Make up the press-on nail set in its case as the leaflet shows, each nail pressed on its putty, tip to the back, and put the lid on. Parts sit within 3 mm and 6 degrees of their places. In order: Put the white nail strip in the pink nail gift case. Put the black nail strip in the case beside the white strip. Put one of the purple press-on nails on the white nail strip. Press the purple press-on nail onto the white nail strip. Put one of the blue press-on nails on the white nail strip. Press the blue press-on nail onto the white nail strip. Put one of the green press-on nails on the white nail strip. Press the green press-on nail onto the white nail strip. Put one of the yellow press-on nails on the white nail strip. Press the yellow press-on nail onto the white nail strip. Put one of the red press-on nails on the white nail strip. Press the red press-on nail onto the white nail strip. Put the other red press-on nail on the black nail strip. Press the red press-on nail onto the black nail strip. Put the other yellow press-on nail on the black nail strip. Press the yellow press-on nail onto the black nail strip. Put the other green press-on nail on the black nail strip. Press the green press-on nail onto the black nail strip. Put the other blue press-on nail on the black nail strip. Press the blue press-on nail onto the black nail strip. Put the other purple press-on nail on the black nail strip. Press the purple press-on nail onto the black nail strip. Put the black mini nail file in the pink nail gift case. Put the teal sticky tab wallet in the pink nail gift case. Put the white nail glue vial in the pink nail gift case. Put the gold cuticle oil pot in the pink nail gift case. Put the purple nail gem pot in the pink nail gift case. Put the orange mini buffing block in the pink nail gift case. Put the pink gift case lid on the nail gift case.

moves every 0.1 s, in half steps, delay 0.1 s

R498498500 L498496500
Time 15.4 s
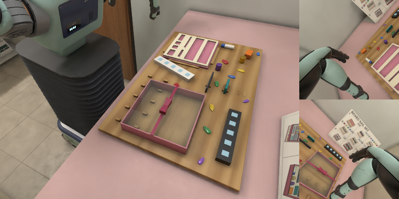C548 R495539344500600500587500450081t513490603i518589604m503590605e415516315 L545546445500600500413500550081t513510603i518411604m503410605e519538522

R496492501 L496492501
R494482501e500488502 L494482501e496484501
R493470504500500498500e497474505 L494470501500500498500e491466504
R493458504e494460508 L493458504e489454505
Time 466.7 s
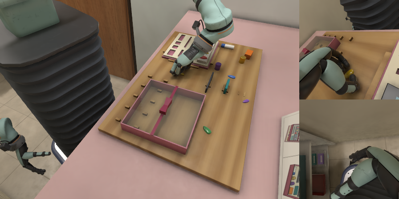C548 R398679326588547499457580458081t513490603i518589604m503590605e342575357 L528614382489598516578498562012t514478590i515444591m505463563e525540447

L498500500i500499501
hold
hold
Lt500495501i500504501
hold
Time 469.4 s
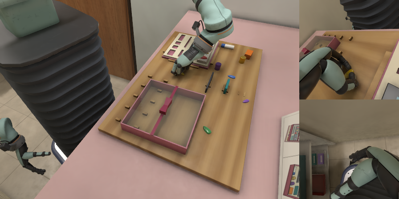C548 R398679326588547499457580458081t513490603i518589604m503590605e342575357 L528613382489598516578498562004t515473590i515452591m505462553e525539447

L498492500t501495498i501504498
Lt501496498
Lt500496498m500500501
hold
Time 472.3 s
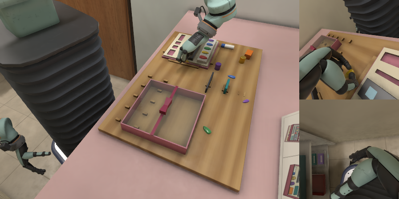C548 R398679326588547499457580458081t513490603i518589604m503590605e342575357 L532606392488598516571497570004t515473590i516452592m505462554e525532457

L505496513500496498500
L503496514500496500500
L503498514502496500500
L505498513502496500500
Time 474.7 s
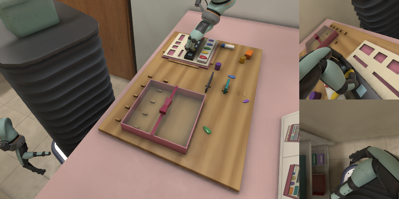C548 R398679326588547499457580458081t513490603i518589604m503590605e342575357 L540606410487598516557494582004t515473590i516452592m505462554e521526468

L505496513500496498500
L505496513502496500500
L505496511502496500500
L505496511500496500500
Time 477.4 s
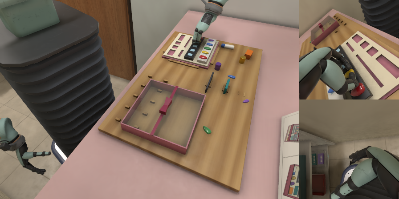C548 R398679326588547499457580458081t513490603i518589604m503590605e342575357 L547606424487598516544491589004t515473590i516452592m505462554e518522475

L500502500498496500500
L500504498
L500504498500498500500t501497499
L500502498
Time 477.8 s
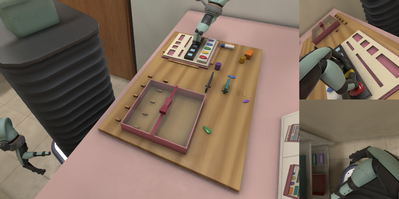C548 R398679326588547499457580458081t513490603i518589604m503590605e342575357 L547608424486598515542492590004t515473590i516452591m505462554e518524474

hold
Lt501495498
Li501505498
Lt501494497i501505497m500500499
Lt501495498i501504498
Lt500498499i500501499m500500499
Lt500501500i500499500m500500501
Lt500502500m500500501
Lt500503500i500498500
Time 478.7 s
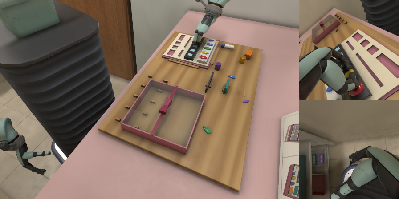C548 R398679326588547499457580458081t513490603i518589604m503590605e342575357 L547608424486598515542492590005t515474590i516452591m505462554e518524474

Lt499503500i499496500
Lt499504500i498492500m500500501
Lt499502500i498492501m500501504
Li498493501m500501506
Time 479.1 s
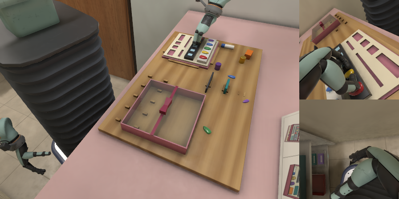C548 R398679326588547499457580458081t513490603i518589604m503590605e342575357 L547608424486598515542492590011t514478590i515445591m505463555e518524474

Li499495501m500501506
Li499496501m500500504
Lm500500503
hold
hold
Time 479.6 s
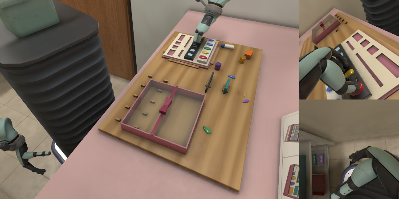C548 R398679326588547499457580458081t513490603i518589604m503590605e342575357 L547608424486598515542492590013t514478590i514442591m505463562e518524474

Li499499502
L500496500
L500492500
L500482498i499500501
L499472494498500500500t500499500i500501500
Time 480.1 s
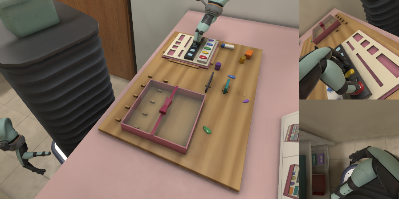C548 R398679326588547499457580458081t513490603i518589604m503590605e342575357 L547606424486598515542492590013t514478590i514441593m505463562e518522475

L503478487495500503500i500502499
L508488482491500504500
L509494477489500505500e507512486
L507496478489500505500e509512484
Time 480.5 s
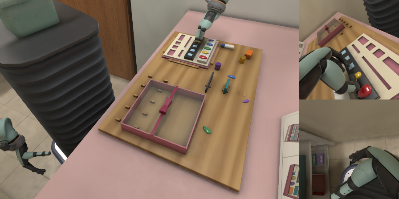C548 R398679326588547499457580458081t513490603i518589604m503590605e342575357 L549603421483598509542499591012t514477590i514443592m505463562e519523473

L505496485
L501498494498500500500
hold
hold
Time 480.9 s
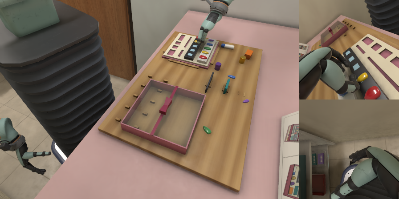C548 R398679326588547499457580458081t513490603i518589604m503590605e342575356 L549603419482598506542502591012t514477590i514443592m505463562e520524472

L491500504
L485504506
L485506506
L485508506
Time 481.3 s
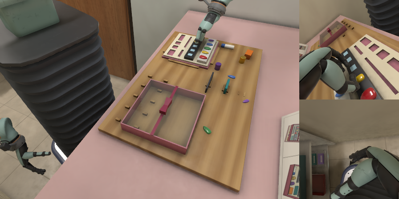C548 R398679326588547499457580458081t513490603i518589604m503590605e342575356 L547605420482598506542502591012t514477590i514443592m505463562e519524473

L490508502
L496508499
L498508499
L498508499i500501500
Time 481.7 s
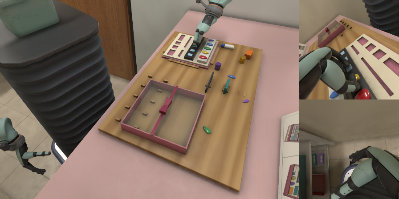C548 R398679326588547499457580458081t513490603i518589604m503590605e342575356 L546607421482598506542502591011t514477589i514443592m505463562e518525474

L498508499
hold
Lt500501502
hold
L498504499t500502503
L498490499
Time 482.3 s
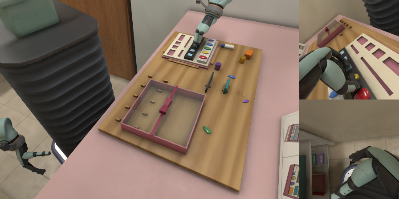C548 R398679326588547499457580458081t513490603i518589604m503590605e342575356 L546607421482598506542502591011t514477589i514444592m505463562e518525474

L498474499t500502504
L500464498
L498466499t500499500
L498480499t500499499
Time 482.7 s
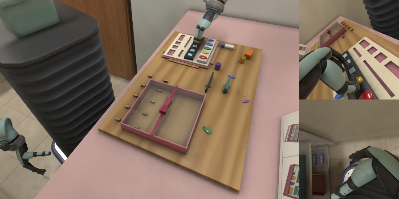C548 R398679326588547499457580458081t513490603i518589604m503590605e342575356 L546601421482598506542502591012t514478592i514444592m505463562e518521475

hold
hold
L498496499
L498496499
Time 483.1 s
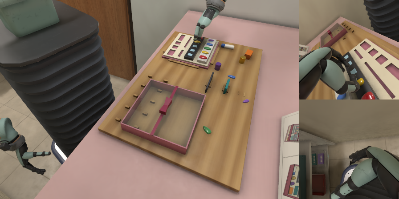C548 R398679326588547499457580458081t513490603i518589604m503590605e342575356 L546601420482598506542502591012t514478591i514444592m505463562e518521475

hold
Lt500502503i499497504
Lt500510510i498487511
Lt501523513i498475512
Lt501527509i500475507
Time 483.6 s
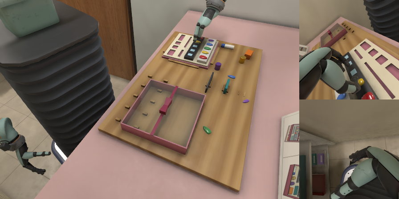C548 R398679326588547499457580458081t513490603i518589604m503590605e342575356 L546601421482598506542502591029t515488601i512429603m505463562e518521475

Lt500521503i501482501
Lt498511499
Lt498505499
Li500499500
L499494496500498500500t499494501i500502501
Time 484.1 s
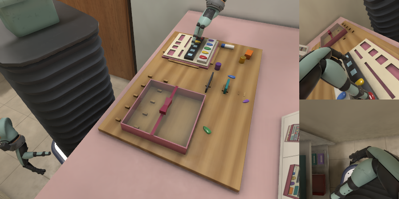C548 R398679326588547499457580458081t513490603i518589604m503590605e342575356 L546601421482598506542502591060t513510604i513411604m505463562e518521475

L499486486500488500500t500492501i500505501
L498476472500478498500t500493501i500505501
L494480454499464496500t500495500i500505501
L492488438499452496500t500496500i500506500
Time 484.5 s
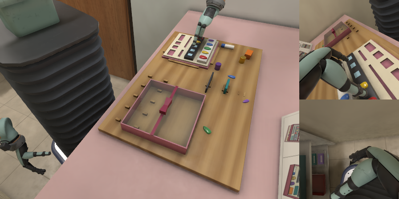C548 R398679326588547499457580458081t513490603i518589604m503590605e342575356 L546598416482598504531502595049t513502605i513417605m505463562e517518477

L494494430499446496500t500496500
L494498430501446496500t500496500i500504500
L494498438501452496500t500496500i500505500e513478487
L496496448499460496500t500496500i500505500
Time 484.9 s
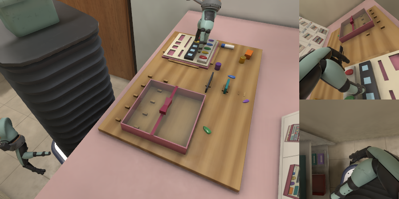C548 R398679326588547499457580458081t513490603i518589604m503590605e342575357 L545598402484599498492500600041t513497605i513423605m505463562e519515475

L496496458499468496500t500497500i500505500
L496494466499474496500t500497500i500505500
L496496474500480498500t500497500i500505500
L495496477500482498500t500497500i500505500
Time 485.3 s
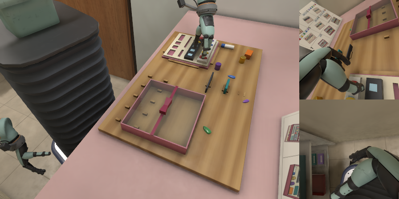C548 R398679326588547499457580458081t513490603i518589604m503590605e342575357 L544597393487599495470501595034t513493605i513429605m505463562e522512472

L495496479500484498500t500497500i500505500
L497496478500484498500t500497500i500505500
L497498478502482500500t500496500i500505500
L498496474501480498500t500496500i500505500
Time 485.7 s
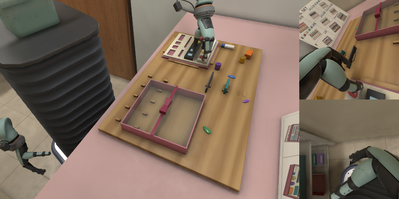C548 R398679326588547499457580458081t513490603i518589604m503590605e342575357 L544597388489599494456501590027t513489605i513436605m505463562e523514470

L497496468501476498500t500496500i500505500
L496496464501472498500t500496500i500505500
L496496456501466498500t500496500i500505500e503546479
L495498450501460498500t500495500i500505500
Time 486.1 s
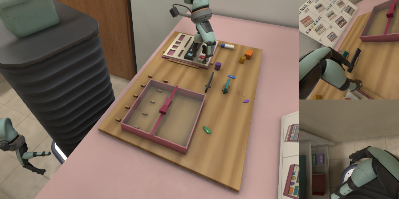C548 R398679326588547499457580458081t513490603i518589604m503590605e342575357 L543597380492599493439500579019t513485605i513442605m505463562e523523468

L495498444501456498500t500495500i500505500
L494496440503454497500t500495500i500505500
L493496436503452497500t499495500i500505500
L493498434503450497500t499495500i500506500
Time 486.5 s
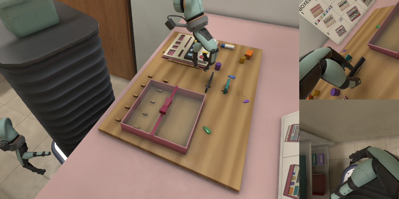C548 R398679326588547499457580458081t513490603i518589604m503590605e342575357 L543597369495600492418500557012t513480605i513447606m505463562e524537456

L492496430503448497500t499495500
L492496428505446497500t500495500
L491498424506442499500t500494500
L490498420506440499500e473540367
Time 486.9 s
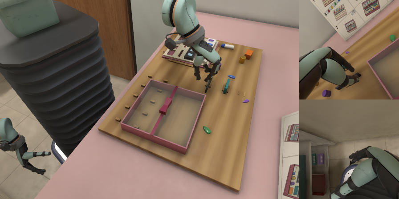C548 R398679326588547499457580458081t513490603i518589604m503590605e342575357 L542597354499600494402500520003t512474605i513452606m505463562e521550433

L491498418506438501500t501495498i501504498m500500499e463528359
L491498418506438501500t500498500i500500499m499500500e453516357
L490500422504442501500t500499500i500499500e448502362
L490500430504446501500m500500501e448484374
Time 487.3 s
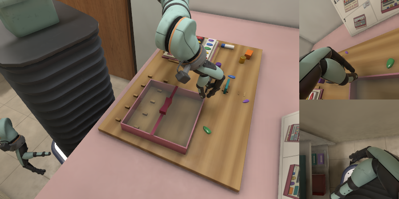C548 R398679326588547499457580458081t513490603i518589604m503590605e342575356 L541597336500600498403499474000t513469604i514454604m505463562e512553402

L489506445504458501500
L493512461502470500500
L495520479500482500500
L498524492500492500500
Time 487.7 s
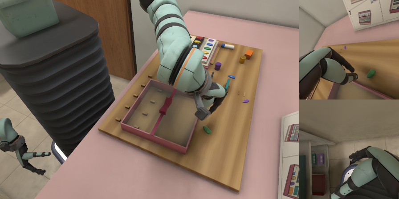C548 R398679326588547499457580459081t513490603i518589604m503590605e342575357 L539600325500600500415500447000t513469604i514453605m505463563e504548385

L500516500
hold
hold
hold
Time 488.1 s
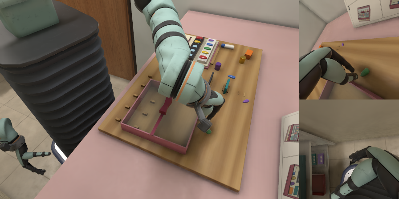C548 R398679326588547499457580458081t513490603i518589604m503590605e342575357 L539603325500600500416500445000t513469604i514453605m505463563e503548384

hold
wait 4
Le482518500
Le469528497
Le466526496
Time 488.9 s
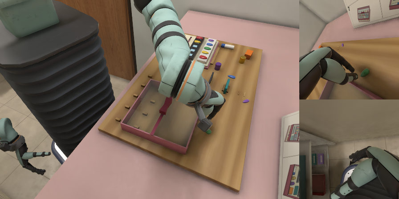C548 R398679326588547499457580458081t513490603i518589604m503590605e342575357 L539603324499600500416500445000t513469604i514453605m505463563e500551383

Le466520494
Le468516493
hold
L499498502
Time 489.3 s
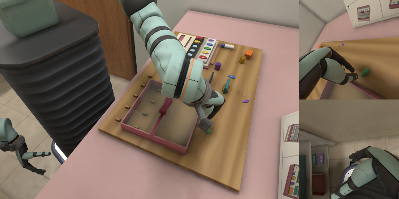C548 R398679326588547499457580458081t513490603i518589604m503590605e342575357 L539603325499600500416499445000t513469604i514453605m505463563e494554382

hold
hold
L503504495498500500500
L508510490499500502500
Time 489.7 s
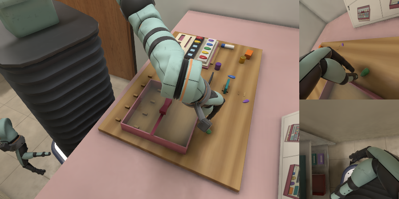C548 R398679326588547499457580458081t513490603i518589604m503590605e342575357 L539604324500600500416500445000t513469604i514453605m505463563e494553381

L510512490499500502500
L508514492
L505514497498500500500
L502512500
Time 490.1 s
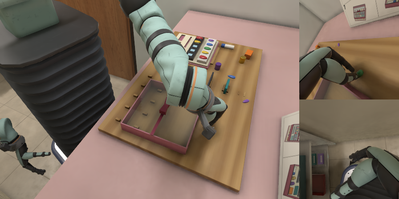C548 R398679326588547499457580459081t513490603i518589604m503590605e342575357 L541607322498600500416498445000t513469604i514453605m505463563e495548378

L500510502498500500500
L500506502
L500502502
hold
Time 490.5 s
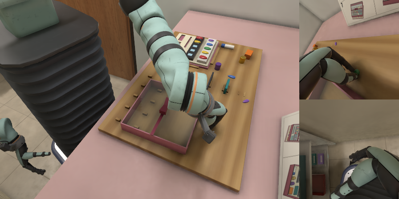C548 R398679326588547499457580458081t513490603i518589604m503590605e342575357 L541610322498600499416498445000t512469604i514453605m505463563e494548377

hold
L501500506500502500500
L504500509500508500500
L507502513500512500500
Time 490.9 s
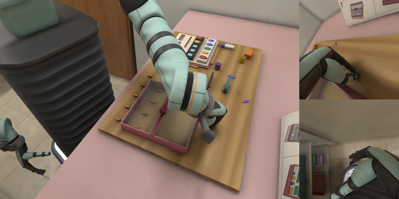C548 R398679326588547499457580459081t513490603i518589604m503590605e342575357 L542610322498600499415498448000t513469604i514453605m505463563e495549379

L508502517500514500500
L509500521500516500500i499499501
L511500520500520500500t500499500
L513502520500520500500
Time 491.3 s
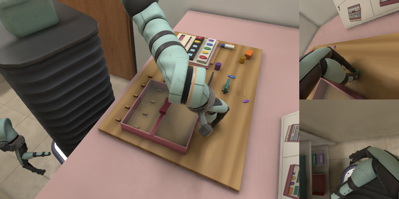C548 R398679326588547499457580458081t513490603i518589604m503590605e342575357 L543610325498600499410498457000t513470604i513452606m505463563e497555386

L511502520500520500500
L511502522500520502500i500499500
L511502522500520502500
L511502522500520500500
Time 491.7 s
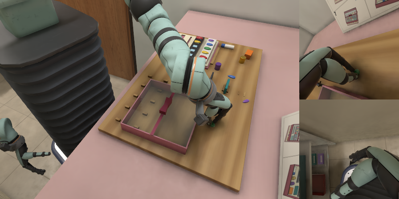C548 R398679326588547499457580458081t513490603i518589604m503590605e342575357 L546610328498600499404497471000t513470605i513453606m505463563e500559394

L511502520500520500500t500498500
L513502520500520500500i500499500
L513502522500520500500
L511502522500520500500
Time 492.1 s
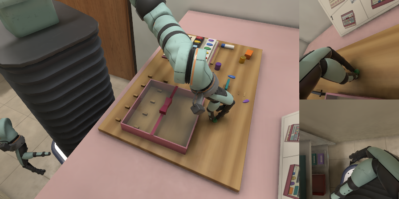C548 R398679326588547499457580458081t513490603i518589604m503590605e342575357 L548610332498600499401498486000t513469605i513452606m505463563e504561402

L511502520500518500500
L511502520500518502500t499500499i500500499
L511502520500520502500
L511502520500520500500
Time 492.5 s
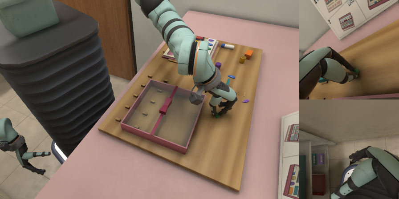C548 R398679326588547499457580458081t513490603i518589604m503590605e342575357 L551610336497600500400497500000t513468604i514452605m505463563e507562409

L511500520500520500500
L511500522500520500500t500495499i501505499m500500499
L511500522500520500500t500494498m500500497e521490536
L509500521500520500500
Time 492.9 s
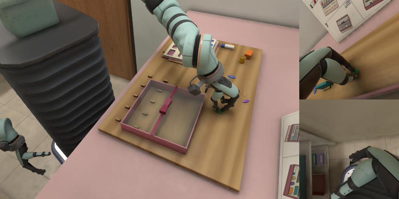C548 R398679326588547499457580458081t513490603i518589604m503590605e342575357 L554610340498600500401498517000t513467604i514453605m505463562e510561416

L507502521500522500500m500500497
L503502522500522500500t500496499i500504499m500500497
L499502523502520501500t500495498i500504498
L495502522500520502500t500494498i500505498m500500497
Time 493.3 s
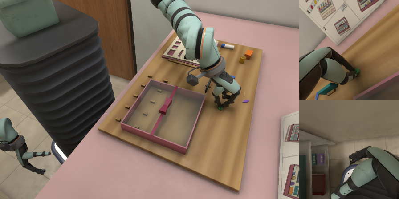C548 R398679326588547499457580458081t513490603i518589604m503590605e342575357 L554610344498600500405498531000t513466603i514455604m505463558e513559424

L490502521500518500500t500492497i501506497
L486502520500514500500i501508497m500500497
L483502516500512502500t501491497
L485502514500508502500t501490496i502509496m500500498
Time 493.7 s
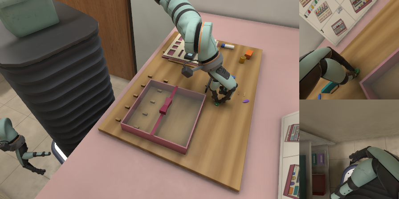C548 R398679326588547499457580458081t513490603i518589604m503590605e342575357 L552610348498600500409498542000t513465603i514454604m505463555e514559430

L488502509500506500500m500499498
Lt501491497i502509497
L497502503t501492497i501508497
hold
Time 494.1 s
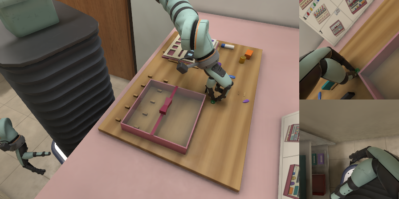C548 R398679326588547499457580458081t513490603i518589604m503590605e342575357 L551610349498600500411499545000t513465603i515454604m505462553e514559432

hold
L495502505t501494498i501506497
L490500509502502501500t501495498i501506498
L486500511
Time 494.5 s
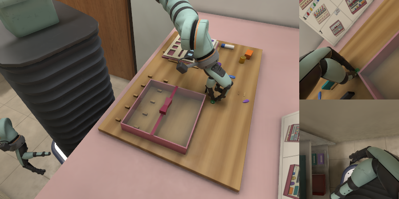C548 R398679326588547499457580458081t513490603i518589604m503590605e342575357 L550610350498600501411498546000t513465603i514454604m505462553e514559433

L483500514500502500500t501494498i501507498
L479500515
L477500516
L475500516500502502500t500495499i500505498
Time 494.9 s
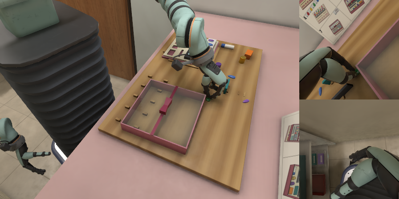C548 R398679326588547499457580458081t513490603i518589604m503590605e342575357 L547609352498600501412498547000t513465603i514455605m505462553e512561437

L477500516500504502500t500496499i500504498
L479500515500510500500t500498499i500503499
L481500515500514500500t500499499i500501499m500500501
L483500516502518500500m500501502
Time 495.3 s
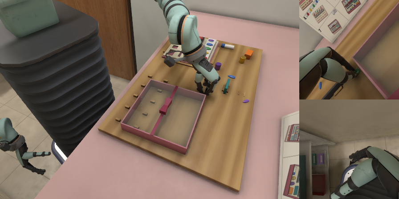C548 R398679326588547499457580458081t513490603i518589604m503590605e342575357 L542609355498600501414498551000t513465603i514454604m505462553e512561441

L488500517502522501500i500502499
L491500516500524502500t501495498i501505498e515478527
L493500514500526500500t502490496i502510496m500500499e515476527
L495500513500526500500t501490496
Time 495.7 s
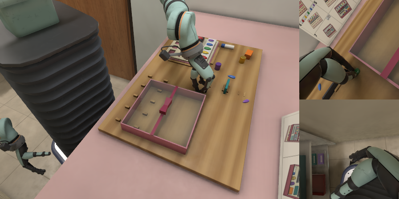C548 R398679326588547499457580458081t513490603i518589604m503590605e342575357 L540610358499600501424498565000t513465603i514454604m505463555e514556447

L495500513500528502500i502511496m500499498
L495500515500528502500
L495500515500528500500
L495500513500528500500i501510496
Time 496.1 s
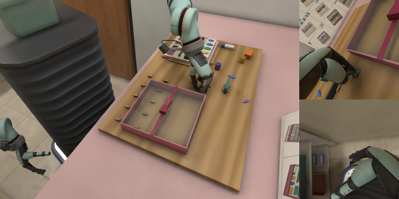C548 R398679326588547499457580458081t513490603i518589604m503590605e342575357 L539609361499600502439498579000t513465603i515455604m505462553e517551452

L497500513500528502500t501491497i500509496
L497500513500528502500t501492497i500508497
L495500513500526500500i501507497
L495500513500526500500t501494498i501506498
